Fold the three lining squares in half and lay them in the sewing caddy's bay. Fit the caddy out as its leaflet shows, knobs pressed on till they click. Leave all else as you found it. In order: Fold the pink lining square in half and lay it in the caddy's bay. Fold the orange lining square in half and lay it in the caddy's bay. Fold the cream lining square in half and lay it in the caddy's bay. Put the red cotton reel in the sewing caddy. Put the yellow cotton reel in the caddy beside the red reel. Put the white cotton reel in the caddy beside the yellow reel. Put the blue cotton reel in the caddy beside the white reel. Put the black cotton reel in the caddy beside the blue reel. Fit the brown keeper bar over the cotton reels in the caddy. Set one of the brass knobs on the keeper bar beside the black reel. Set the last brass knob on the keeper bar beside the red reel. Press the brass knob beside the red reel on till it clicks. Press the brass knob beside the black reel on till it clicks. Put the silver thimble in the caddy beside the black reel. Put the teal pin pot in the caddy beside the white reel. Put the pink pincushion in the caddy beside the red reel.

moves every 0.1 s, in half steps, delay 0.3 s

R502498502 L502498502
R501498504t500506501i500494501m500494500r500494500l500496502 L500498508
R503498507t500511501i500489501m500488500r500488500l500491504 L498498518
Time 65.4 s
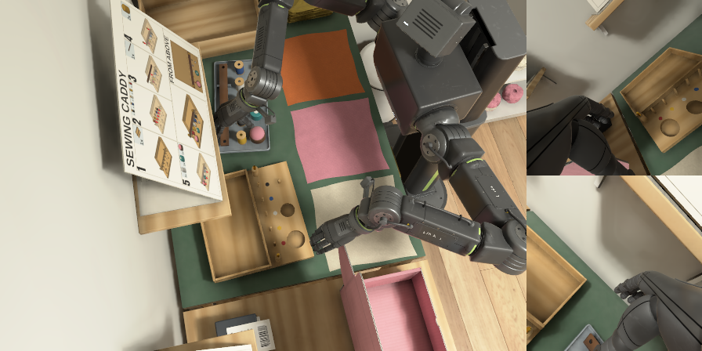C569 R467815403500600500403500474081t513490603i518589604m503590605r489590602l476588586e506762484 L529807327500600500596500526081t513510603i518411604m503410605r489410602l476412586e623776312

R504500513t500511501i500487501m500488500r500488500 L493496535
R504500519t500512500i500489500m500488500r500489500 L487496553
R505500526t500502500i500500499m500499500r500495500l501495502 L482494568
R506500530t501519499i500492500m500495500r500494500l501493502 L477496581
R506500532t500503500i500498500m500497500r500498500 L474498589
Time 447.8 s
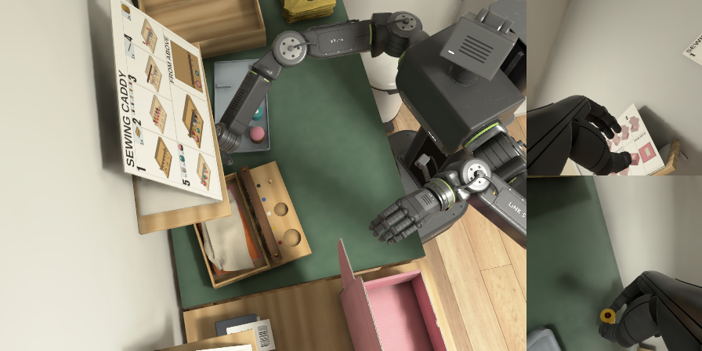C569 R432860418490580560402501482007t513525605i513551605m505538553r491535547l482535543e506797451 L545743314429554456546584529026t513480604i518441605m504441605r489440602l477439592e647768303

hold
hold
hold
hold
R502498502
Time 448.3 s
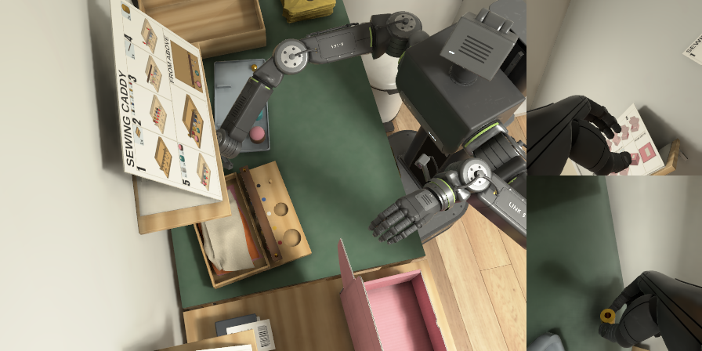C569 R432861419489577563402501482007t513525605i513551605m505538553r491535547l482535543e506799449 L545743314429554456546584529026t513480604i518441605m504441605r489440602l477439592e647768303

R501498504
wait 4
R502500502
R502502502
hold
R502504502
hold
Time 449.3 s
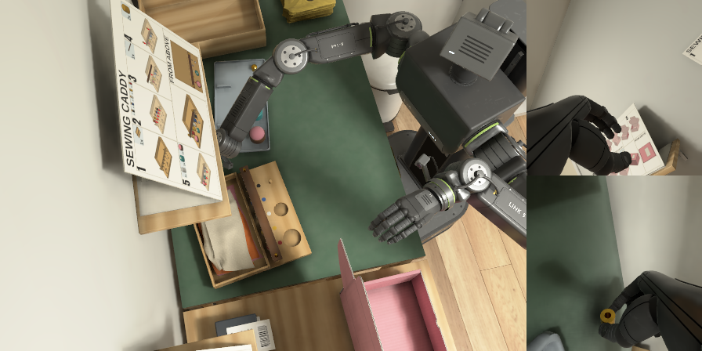C569 R432861419489577563402501482007t513525605i513551605m505538553r491535547l482535543e506799449 L545743314429554456546584529026t513480604i518441605m504441605r489440602l477439592e647768303

R502504502
hold
hold
hold
Rt500507498i501494498r500501500
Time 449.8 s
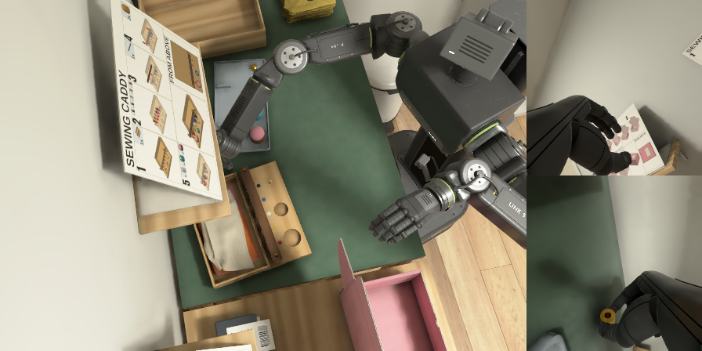C569 R432862419489577563402501482007t513525605i513551605m505538553r491535547l482535543e506799449 L545743314429554456546584529026t513480604i518441605m504441605r489440602l477439592e647768303

Rt500502499i500498499
Rt500499500i500501500r500499500
Rt500499500i500501500r500499500
Rt500498500i500502500
Rt500498500i500502500
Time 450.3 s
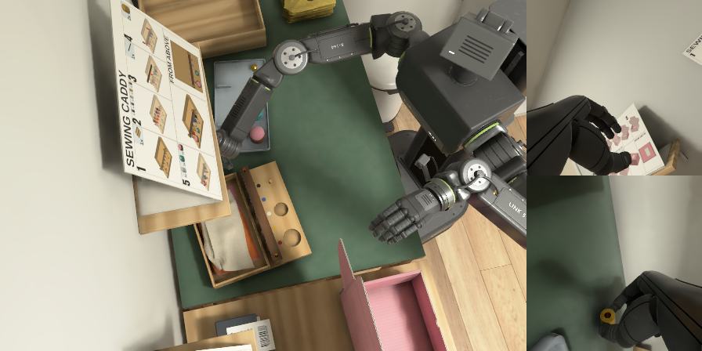C569 R432862419489577563402501482008t513524604i513552605m505538553r492535547l482535543e506799449 L545743314429554456546584529026t513480604i518441605m504441605r489440602l477439592e647768303

Rt500495500i500506500m500500501r500500501l500500501
Rm500501503r500500503l500499503
Rm500499506r500499503l500499505
Rt500499500m500500505r500499506
Rm500500505l500500502
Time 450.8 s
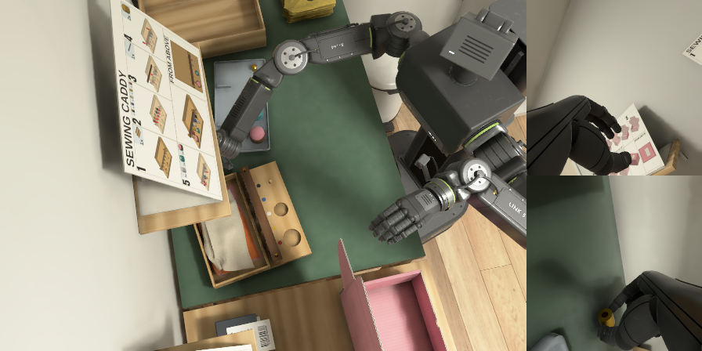C569 R432862419489577563402501482015t513520605i513558606m505538554r492535548l482534544e506799449 L545743314429554456546584529026t513480604i518441605m504441605r489440602l477439592e647768303

Rm500500502l500500501
Rm500500502r500500502l500500501
hold
Rm500500501l500500501
Rm500500501
Rl501499502
R502498500498500500500t500499500i500502500
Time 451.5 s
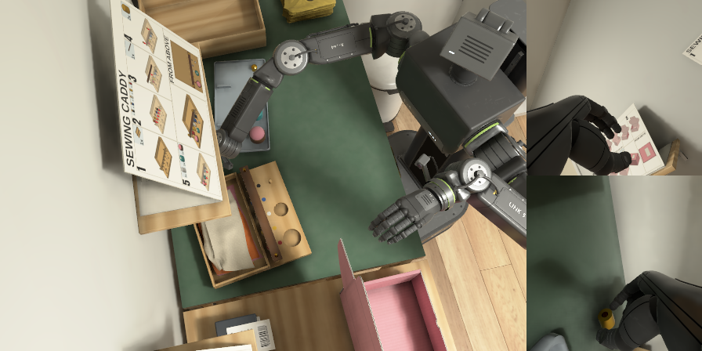C569 R432862419489577563402501482017t513519605i513559606m505537561r492533555l482533549e506799449 L545743314429554456546584529026t513480604i518441605m504441605r489440602l477439592e647768303

R502498502494500499500m500499501
R502496502488500498500
R501496504482500498500t500499500
R501494506474500497500
R500494508470502496500
R500492508465502493500
R502494509465502493500
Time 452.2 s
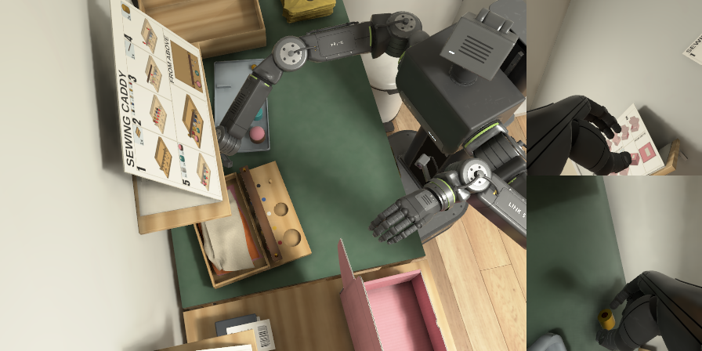C569 R432862419490582556402500482018t513518605i513561606m505536562r492533555l482533550e505798453 L545743314429554456546584529026t513480604i518441605m504441605r489440602l477439592e647768303

R502494509463500492500
R500496508462500494500
R500496508462500494500
R500496508462500494500
R500498508463500492500
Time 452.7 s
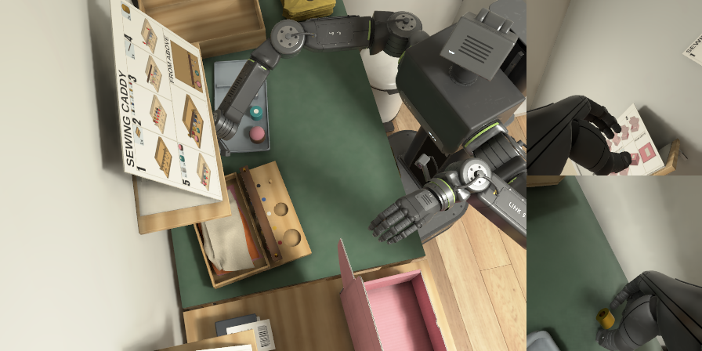C569 R432862420494594534401500483019t513518605i513561606m505536562r492533555l482533550e505796464 L545743314429554456546584529026t513480604i518441605m504441605r489440602l477439592e647768303

R500498508463500492500
R500498508463500492500
R500498508463500492500
R500498508463500492500
R500500508462500494500
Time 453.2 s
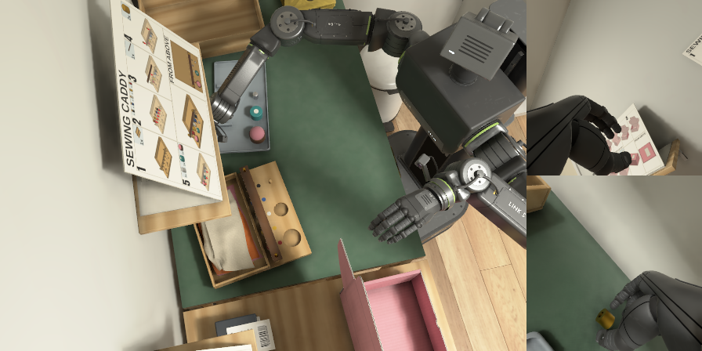C569 R432862420499600508401500483019t513518605i513561606m505536562r492533555l482533550e505797475 L545743314429554456546584529026t513480604i518441605m504441605r489440602l477439592e647768303

R500500508462500494500
R500500508462500494500
R500498508463500492500
R500500508463500492500
R500500508465500493500
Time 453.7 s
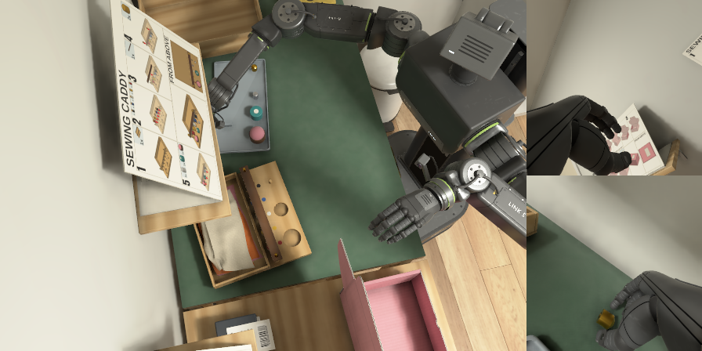C569 R432862421504598481402500483019t513518605i513561606m505536562r492533555l482533550e507801483 L545743314429554456546584529026t513480604i518441605m504441605r489440602l477439592e647768303

R501500506462500494500
R502502509462500494500
R502502509462500494500
R500504508463500492500
R501504506463500492500
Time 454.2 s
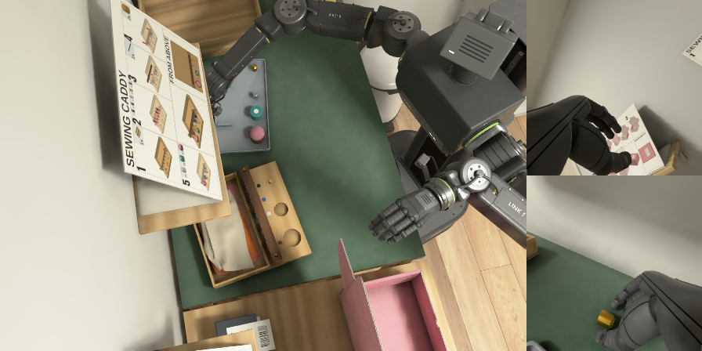C569 R432862421508590456402501482019t513518605i513561606m505536562r492533555l482533550e509805489 L545743314429554456546584529026t513480604i518441605m504441605r489440602l477439592e647768303

R501504506465502493500
R501504506468502496500
R501504506474502497500
R501504504480500498500
R502502502486500497500
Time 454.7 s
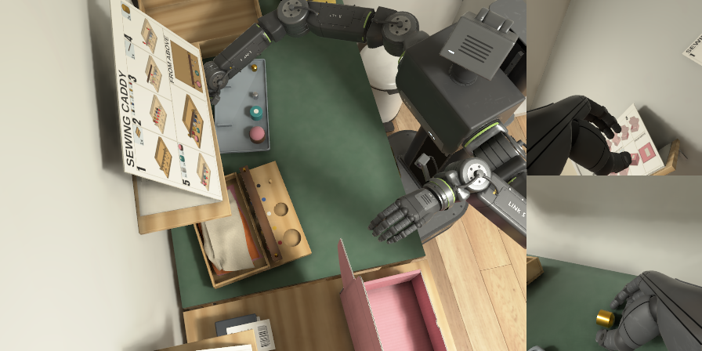C569 R431862422512575435402501483019t513518605i513561606m505536562r492533555l482533550e512813492 L545743314429554456546584529026t513480604i518441605m504441605r489440602l477439592e647768303

hold
hold
hold
hold
hold
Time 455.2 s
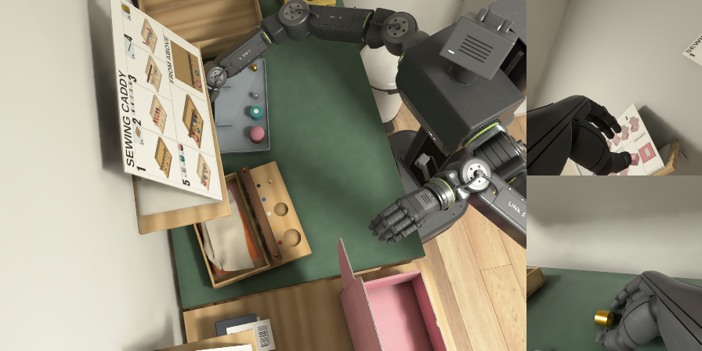C569 R431863422513568428402501483019t513518605i513561606m505536562r492533555l482533550e513817493 L545743314429554456546584529026t513480604i518441605m504441605r489440602l477439592e647768303

hold
R503498496
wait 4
Rt500506500i500494500
hold
Ri500494500
Rt500505500i500494500
